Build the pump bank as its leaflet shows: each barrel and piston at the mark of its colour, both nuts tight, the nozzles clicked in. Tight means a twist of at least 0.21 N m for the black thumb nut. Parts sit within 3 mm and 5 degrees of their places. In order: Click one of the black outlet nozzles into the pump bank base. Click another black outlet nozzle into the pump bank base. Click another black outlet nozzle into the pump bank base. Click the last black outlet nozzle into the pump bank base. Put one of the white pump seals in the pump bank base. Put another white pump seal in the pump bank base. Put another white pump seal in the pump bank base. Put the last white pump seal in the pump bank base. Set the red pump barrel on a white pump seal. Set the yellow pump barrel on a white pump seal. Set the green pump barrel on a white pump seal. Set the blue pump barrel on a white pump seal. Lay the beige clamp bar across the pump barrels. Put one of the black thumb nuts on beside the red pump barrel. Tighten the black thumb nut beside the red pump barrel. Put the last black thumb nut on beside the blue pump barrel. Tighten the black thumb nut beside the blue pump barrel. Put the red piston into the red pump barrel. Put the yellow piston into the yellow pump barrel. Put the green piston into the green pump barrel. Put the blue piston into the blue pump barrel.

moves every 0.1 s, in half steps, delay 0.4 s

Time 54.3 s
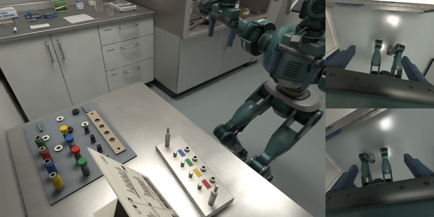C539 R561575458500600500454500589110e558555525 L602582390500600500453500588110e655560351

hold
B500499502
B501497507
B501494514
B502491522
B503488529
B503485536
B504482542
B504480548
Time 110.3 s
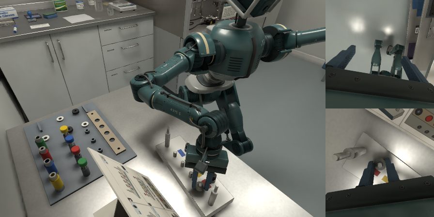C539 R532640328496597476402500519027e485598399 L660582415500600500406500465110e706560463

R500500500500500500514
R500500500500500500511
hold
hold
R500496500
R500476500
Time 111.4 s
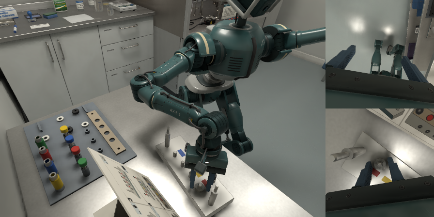C539 R532639328496597476402501519038e485597399 L660582415500600500406500465110e706560463

R401486535498516501500
R401490535498518501500
R401492535496518502500
R400494537496518502500
R400494537498520501500
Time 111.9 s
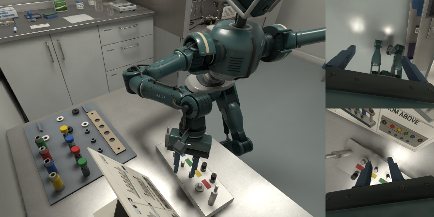C539 R516628334494597475404501527038e476594407 L660582415500600500406500465110e706560463

R400492535498520501500
R400492535497520503500
R400494535497520503500e480496556
R400494535496522502500
R400492535496522502500
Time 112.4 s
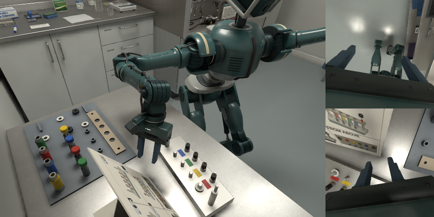C539 R488626344488596474410501544038e465590426 L660582415500600500406500465110e706560463

R400492537499522503500
R400492537499522503500
R400494535497520503500
R400494535497520503500
R400492537497520503500
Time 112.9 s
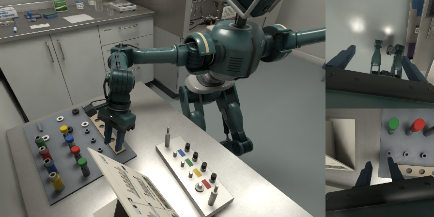C539 R460624354481595474421501561038e460588442 L660582415500600500406500465110e706560463

R400492537497520503500e498506514
R400496537497520503500e498506505
R401500535497520503500
R400502535500518504500
R401508535500516504500
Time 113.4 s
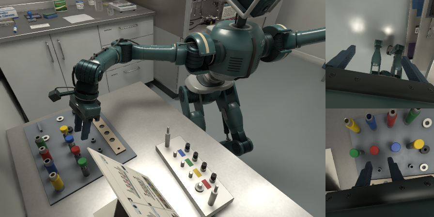C539 R432622364475594477434501575038e459586450 L660582415500600500406500465110e706560463

R405522533497516503500
R411534532497516503500
R434550524499510503500
R460564514501506502500
R483562506
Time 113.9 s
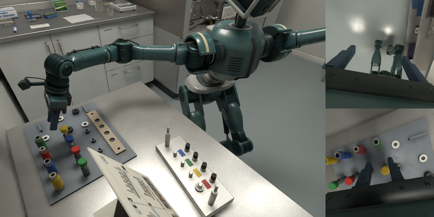C539 R404622374468593480449501586038e459587449 L660582415500600500406500465110e706560463

R496550502
R500528500
R502510499
hold
hold
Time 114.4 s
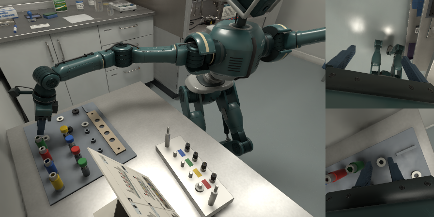C539 R389637380465592483456500590038e459589445 L660582415500600500406500465110e706560463

R499510498
R497522497
R498522496
R500516500
R500512500
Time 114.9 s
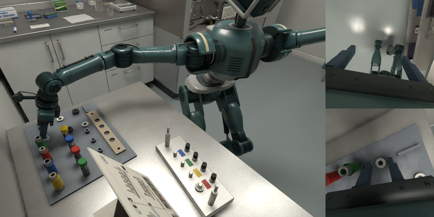C539 R389640380465592483456500590038e459590446 L660582415500600500406500465110e706560463

R500514500
hold
hold
R500500500
hold
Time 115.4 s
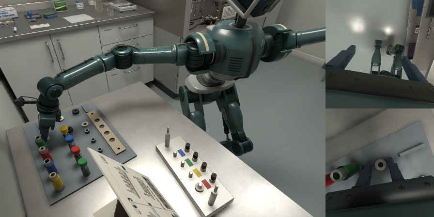C539 R389645380465592483456500590038e459590445 L660582415500600500406500465110e706560463

R500500500500500500462
hold
hold
hold
R500496500
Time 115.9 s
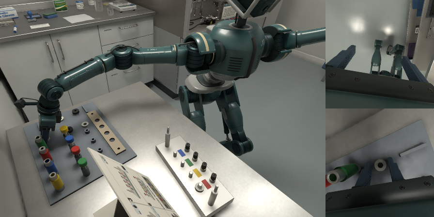C539 R389646380465592483456500590037e460590444 L660582415500600500406500465110e706560463

R502476499
R508450498500496500500
R523428494500492500500
R539420489500488500500
R563430480500484500500
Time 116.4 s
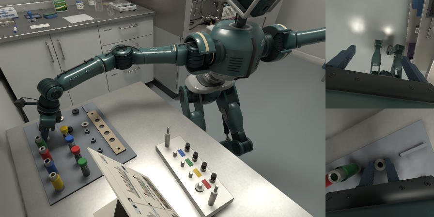C539 R389645380465592483456500590027e460590444 L660582415500600500406500465110e706560463

R586450471500482500500
R600472469500482500500e497502528
R606490467499480498500
R608502466499478498500
R608506468501478497500
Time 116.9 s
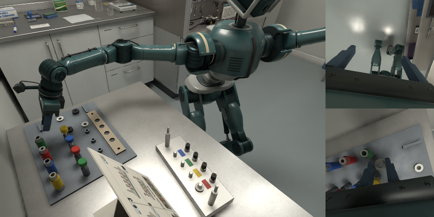C539 R400627376467592479447500585027e459587450 L660582415500600500406500465110e706560463

R608508468501478497500
R609508465501478497500
R608508466502478499500
R608506468500478500500
R607506468499476498500
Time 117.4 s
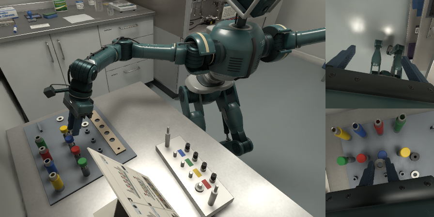C539 R429624367471592473432500573027e459587456 L660582415500600500406500465110e706560463

R607506468499476498500
R607506468500478500500
R606506467500478500500
R606506467501478497500
R607506468502478499500
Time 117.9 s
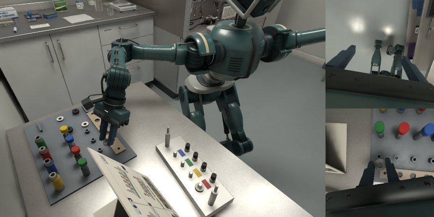C539 R459626358478592467417501557027e459587451 L660582415500600500406500465110e706560463

R607504468500480500500
R606504467499480498500
R604506467499482498500
R604506467500482500500
R602504468500482500500e536510426
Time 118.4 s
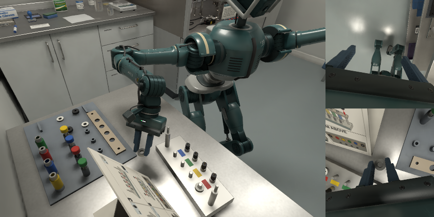C539 R489627349485592464408500538027e461589437 L660582415500600500406500465110e706560463

R595508472500486500500e538508434
R570518479497492499500e528508456
R542526487499496498500e517506475
R518516496500498500500
R504504500
